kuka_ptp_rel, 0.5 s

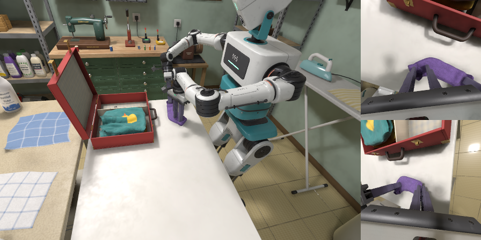R joints 61 72 -77 114 102 -59 44, 385 -211 39, 1 53 -85, -19 -83 -52, 4. L joints 80 1 -95 89 -99 88 115, 372 -60 26, -2 5 -100, 43 -90 -5, 32. Torso joints 345. Base. Camera 618 729 681, -24 -74 -63, -96 26 7

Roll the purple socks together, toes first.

R: GRIP(0.0)
L: PTP_REL {A1 0.95, A2 0.00, A3 0.91, A4 0.39, A5 0.94, A6 0.96, A7 0.18}
